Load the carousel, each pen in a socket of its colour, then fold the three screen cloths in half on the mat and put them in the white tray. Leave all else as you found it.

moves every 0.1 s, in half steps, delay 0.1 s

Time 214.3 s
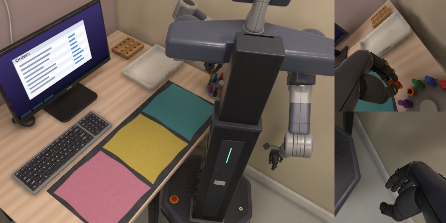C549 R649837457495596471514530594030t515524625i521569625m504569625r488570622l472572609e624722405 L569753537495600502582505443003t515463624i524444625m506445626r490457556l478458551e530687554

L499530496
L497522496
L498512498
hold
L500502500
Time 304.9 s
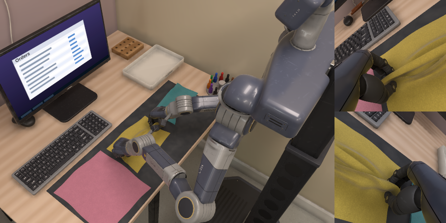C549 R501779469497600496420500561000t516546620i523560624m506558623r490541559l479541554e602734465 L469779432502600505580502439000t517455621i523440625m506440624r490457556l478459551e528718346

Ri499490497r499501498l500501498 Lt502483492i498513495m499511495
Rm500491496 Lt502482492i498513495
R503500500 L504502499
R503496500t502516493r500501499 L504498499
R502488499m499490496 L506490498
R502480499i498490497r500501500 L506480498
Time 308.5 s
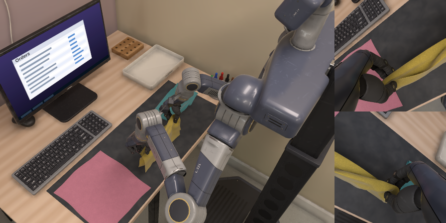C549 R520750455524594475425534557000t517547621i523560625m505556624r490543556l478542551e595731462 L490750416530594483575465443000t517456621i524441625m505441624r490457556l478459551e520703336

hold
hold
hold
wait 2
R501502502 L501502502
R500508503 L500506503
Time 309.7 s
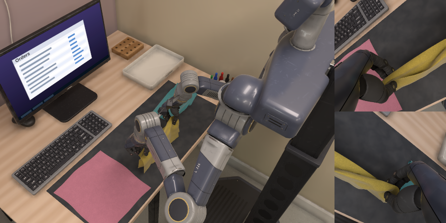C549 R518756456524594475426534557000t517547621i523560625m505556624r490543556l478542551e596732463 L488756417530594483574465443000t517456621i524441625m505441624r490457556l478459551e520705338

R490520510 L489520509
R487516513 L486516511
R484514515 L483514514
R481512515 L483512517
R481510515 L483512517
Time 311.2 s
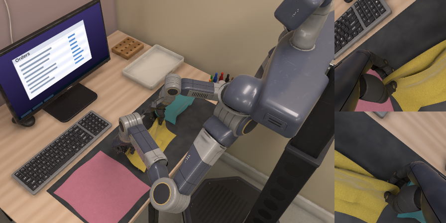C549 R504769467524594475426535557000t517547621i523560625m505556624r490543556l478542551e588729465 L474769428530594483574465443000t517456621i524441625m505441624r490457556l478459551e510708350

R486516514 L484516515
R486516514 L483516514
R484516515 L483514514
R484514515 L483512514
R483510514 L483510514
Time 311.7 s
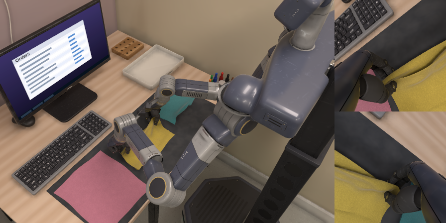C549 R498774472524594475426535557000t517547621i523559625m505556624r490543556l478542551e584726466 L468774433530594483574466443000t517456621i524441625m505441624r490457556l478459551e506709356

R484508515 L484508515
R489504512 L489506512
R495502507 L494504505
L498500501
R501500502
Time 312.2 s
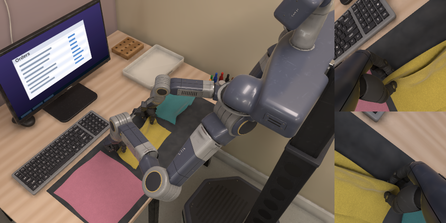C549 R495776474524594475426535557000t517547621i523560625m505556624r490543556l478542551e581724467 L464777435530594483574466443000t517456621i524441625m505441624r490457556l478459551e504709359

hold
hold
R500496503504500505500 L500496503504500505500
R495492504508500509500t501510495i499492497m500494497r500499502l500499501 L495494507508500509500t501489495i498509497m500507497r500501502l500500501e504498492
R492492506509500511500t499491501i500502499m501505500r500499504l501499502 L492492506509500511500t499507501i499497499m501497500r500501503l500501503
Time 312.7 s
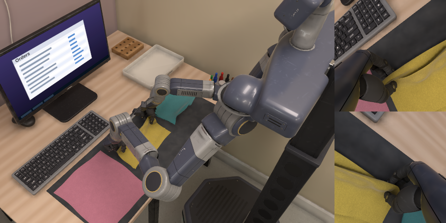C549 R494776475522595477425532558000t517547621i523560625m505556624r490543556l478542551e582725467 L464776436528595485575469442000t517456621i524441625m505441624r490457556l478459551e505709358

R492492509509500514500t498485503i500502500m501506501r500498508l501498507 L491490508509500514500t498513503i500496500m501496501r500502508l501502507
R490492510510500515500t498475504i500512501m501516502l500498505 L490492510509500514500t498523503i500486500m501487501r500501505
R488494510511500514500t499485503i500506502m500507502l500499503 L489494512511500514500t499513502i500494501m500494501
R488496510511500514500t500486501i500511501m500511501r500500502l500500502 L486494511511500514500t500513501i500490501m500490501r500500502l500500502
R488496510510500515500t500498500i500502500m500501500r500500502 L487494513511500514500t500503500i500498500m500498500r500500502
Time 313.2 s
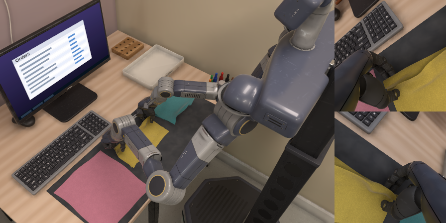C549 R490775478510599486422516560028t515526625i524568626m506568626r490540564l478539557e585727467 L460775439516599494578484440028t515475624i523432625m506431625r490459563l479461558e509711356

R486494511510500515500t500491500i500509500m500509500 L487494513511500514500t500510500i500490500m500490500
R487494513510500512500t500487500i500513500m500513500l500500501 L488494510510500512500t500513500i500487500m500487500r500501501l500500501
R489488512509500511500 L488488510507500512500r500501501
R490484510508500509500 L489482509506500511500
R495482507 L495482507r500500501
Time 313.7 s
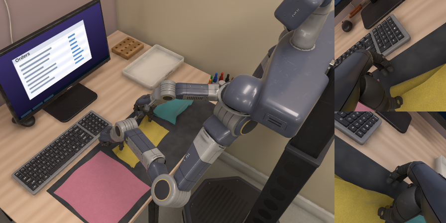C549 R486773481499600494421503561055t515512625i524582626m506582626r490540566l478540559e587728467 L456773442505600502579497439055t515488625i524418626m506418625r490459565l478461559e511713356

R500482503l501500501 L500482503r500500501
R503474500 L504476499501500502500
R507468497 L507468497m500501500
R514468491 L511466491t500499500e499490486
R521472488t500501500i500501500m500499500 L517472486t501500500e503490482
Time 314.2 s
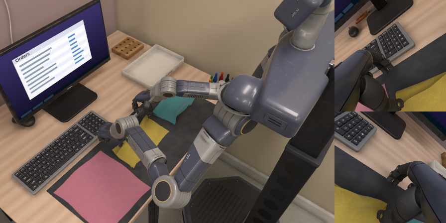C549 R485767482497600496421500561060t515509625i524584626m506584626r490540566l479539560e586728467 L455767443503600504579501439060t515491625i524416626m507416625r490460566l478461560e511713355

R526478484t500506500i500498500m500497500l500500499 L525480480t500494500i500503500m500503500r500500499l501500499e515496477
R532486479t500502500m500498500l500499500 L529484476500500500500t500498500m500502500r500501500l501500500e523502474
R536490478t500508500i500496500m500496499r500500499l500500499 L533488474t500492499i500504499m500504499r500500499l501500499e527502473
R538490477t500500499m500499500r500499500l500500501 L535490474t500499500i500502500m500501500r500500501l500500501e530502473
R538488477t500504500m500497500r500499500l501500500 L535490474t500496500i500502500m500503500r500499500l500501500e530500473
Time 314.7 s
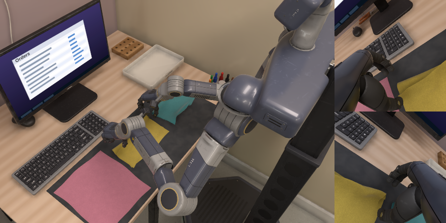C549 R493761476497600496421500561051t515515625i523581626m506581625r490540566l479539559e593731466 L462762436502600504579501439051t515485624i524420625m506419625r490460566l479461559e518712346

R538490477t500499500m500499500r500500501l500500501 L534490472t500501500m500500501e530498473
R535490477i500499500 L531488472t500501500e528496474
R532492479 L529490476m499500500e527496476
R524494485t500499500 L523494481m500501500e519496482
R516496492 L514496489l500499500
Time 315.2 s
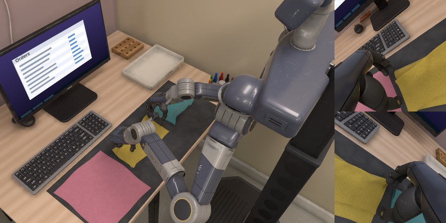C549 R502759470497600496421500561050t515515624i523580626m506579625r490540566l478539560e600733466 L470759429502600504579501439050t515486624i524421625m506420626r490459566l479462559e526711340

L507496497
R504498499
Lr500501500
hold
R501500502
R500506500t500507499i500496499m500497499r500500499l500500499
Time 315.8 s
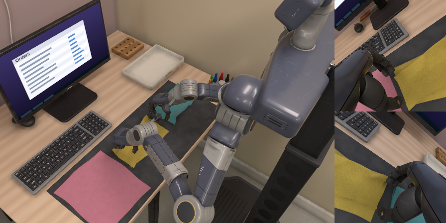C549 R504759469497600496421500561050t515515624i523580626m506579625r490540566l478539560e601733466 L472759428503600504579501439050t515486624i524421625m506421626r490460566l479461559e526711339

R497514500t500503500i500496500m500497500
R494530499t500505500i500495500m500495500
R490540500t500507500i500492500m500492500
R488548502t500511500i500489500m500489500r500500501
R487548500t500504500i500497500m500498500r500501500
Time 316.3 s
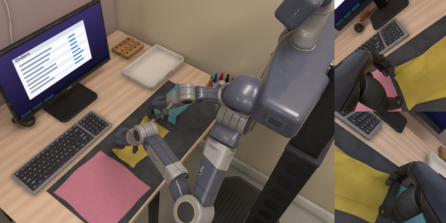C549 R501766469497600496421500561035t515522624i523572625m506572625r490540566l478539559e600733466 L472759428503600504579500439050t515486624i524421625m506421626r490460566l479461559e526711339

R492540499i500498500m500499500r500500501
R496530498t500503500i500495500m500496500
R500522500t500503500i500494500m500496500
R503516500t500504500i500495500m500496500
R503516500m500499500
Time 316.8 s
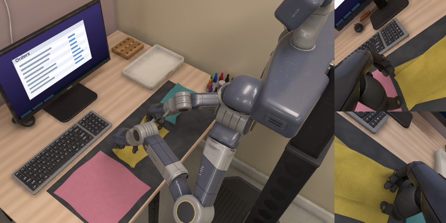C549 R499776469497600496421500561022t515528624i524564626m506566625r490540566l478539559e600733466 L472759428503600504579500439050t515486624i524421625m506421626r490460566l479461559e526711339

R503514500t501512497i499494498m500494498r500500498l501500499
R503510500t500502500i500499500m500497500r500500499l501500500
R503506500t500506498i500497499m500497499
Rt501510496i499494498m500495498r500500497l500500498
R506500498t501511497i499493498
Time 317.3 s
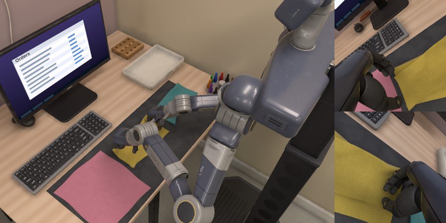C549 R499779469497600496421500561011t516534623i523560625m506561624r490540565l479539559e601733466 L472759428503600504579500439050t515486624i524421625m506421626r490460566l479461559e526711339

R509500495t501507498m500497499l501500497
R509498492t499489504i501507502m500504503r500500502l500500502
R511498491m500505503r500500502l500500502
R512500493r500500502
R511502494m500503501r500500502l500500501
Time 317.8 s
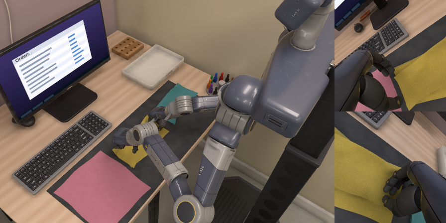C549 R501779468497600496421500561010t516535623i523560625m506560624r490540564l479539558e602734466 L472759428503600504579500439050t515486624i524421625m506421626r490460566l479461559e526711339

R507502497
Rt500498501m500501501
R503498500500500500500t499498501
Rt499498500
hold
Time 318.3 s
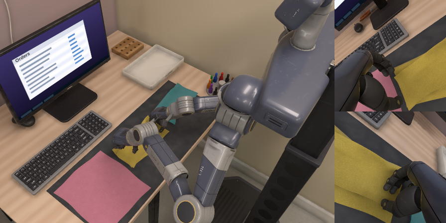C549 R502778467497600497421499561017t515531624i523562625m506563626r490540566l479539559e603734466 L472759428503600504579500439050t515486624i524421625m506421626r490460566l479461559e526711339

hold
Rt500501500
Rt500499500i500503500m500502500
R501502502t500490500i500511500m500511500
Rt500488500i500512500m500515499
R503502500t501489500m500516500
R504504499m500512500
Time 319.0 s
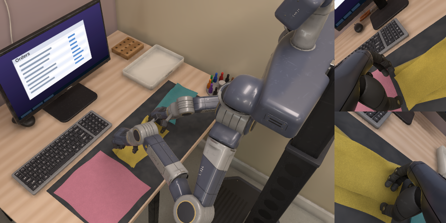C549 R502779467497600497421500561036t515522624i523572625m506573625r490540566l479539559e603734466 L472759428503600504579501439050t515486624i524421625m506421626r490460566l479461559e526711339

R507504497t500498500
R511504494m500505501
R514504491m500503501
R514504491t500502500i500499500m500502501
R515504490499500498500t501510499i500496500m500495500r500501498l500500499
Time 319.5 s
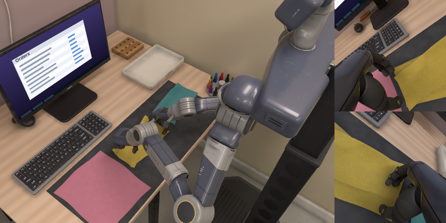C549 R503779466496600497421499561044t515520624i523574625m506583625r490540566l479539559e604734466 L472759428503600504579500439050t515486624i524421625m506421626r490460566l479461559e526711339

R515504490t502518496i499492499m500488499r500500497l501500497
R516504492t502523494i499489498m500484498
R515504493t499491501i500504500m500495501r500500499l501500500
R511502494m500499501r500500502l500500502
R509502495m500502502
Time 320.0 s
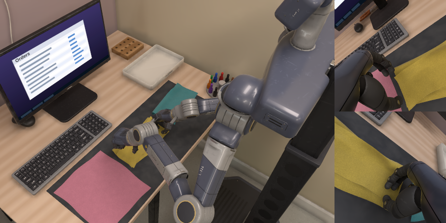C549 R506779464496600497421499561030t515527623i523572625m506573624r490540564l479539558e607735466 L472759428503600504579501439050t515486624i524421625m506421626r490460566l479461559e526711339

R507502497l500500502
R506498498
R504490499m500500501
R502482499
R500474500
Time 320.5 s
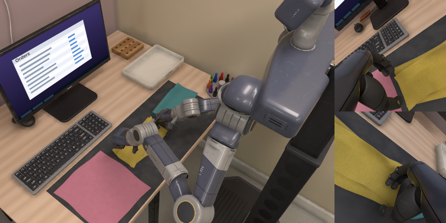C549 R507778464497600496421500561040t515520624i523574625m506575626r490540566l479539560e607735466 L471759428503600504579500439050t515486624i524421625m506421626r490460566l479461559e526711339

R500470500m500500499
R498464504
R496456508
R494452512
R493452513
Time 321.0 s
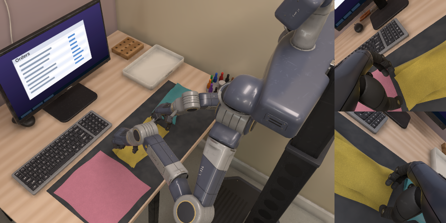C549 R506768465497600496421500561040t515520624i523574625m506575625r490540566l479539560e605734466 L472759428503600504579501439050t515486624i524421625m506421626r490460566l479461559e526711339

R494460512
R498474507
R500486503
hold
hold
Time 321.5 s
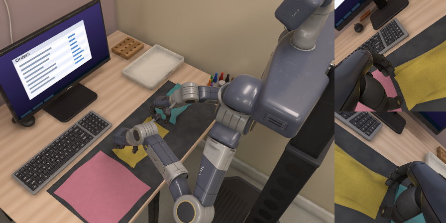C549 R504761467497600496421500561040t515520624i523574625m506575625r490540566l479539560e601733466 L472759428503600504579500439050t515486624i524421625m506421626r490460566l479461559e526711339

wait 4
R502500499
hold
hold
hold
B501500502
B504500510
B508501524
B513502539
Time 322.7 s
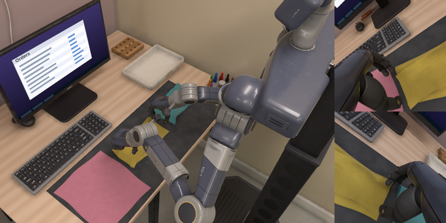C549 R503760465497600496419500559040t515520624i523574625m506575625r490540566l479539560e600733466 L471759426502600504581501441050t515486624i524421625m506421626r490460566l479461559e527711339

B518503551
B522504561
B524505567
B524505570
B524504569
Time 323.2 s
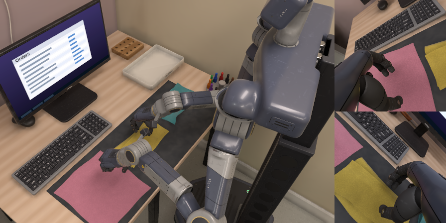C549 R484761447498600495408500540040t515520624i523574625m506575625r490540566l479539560e581733469 L461759401502600505592500460050t515486624i524421625m506421626r490460566l479461559e534711329

B523504565
B520504558
B516503547
B511502533
B506501519
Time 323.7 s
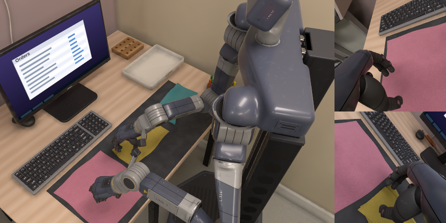C549 R469761424499600495402500518040t515520624i523574625m506575625r490540566l479539560e557733467 L458759374501600505598500481050t515486624i524421625m506421626r490460566l479461559e547711320

hold
hold
hold
hold
hold
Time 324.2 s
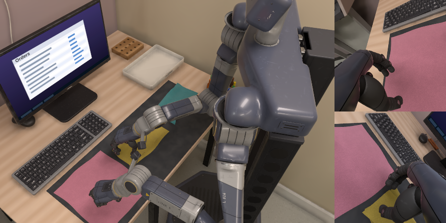C549 R469761423499600495402500517040t515520624i523574625m506575625r490540566l479539560e556733466 L458759373500600505598501483050t515486624i524421625m506421626r490460566l479461559e548711320

R502502502 L502502502
R502514502e500516500 L502514502e500516500
R502532502e500534498 L502530502e498534500
R502542502e498542498 L502540502e498542500
R502540500e498542500 L502540502e500542500
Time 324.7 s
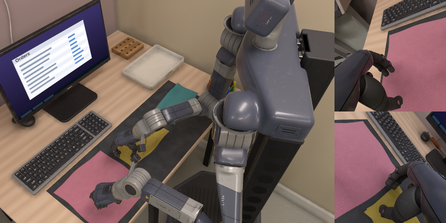C549 R469766423499600495402500517040t515520624i523574625m506575625r490540566l479539560e556737466 L458764373500600505598500483050t515486624i524421625m506421626r490460566l479461559e548715320

R502534502e498538498 L502534500e498538498
R502518502e498524498 L502518502e498522498
hold
hold
hold
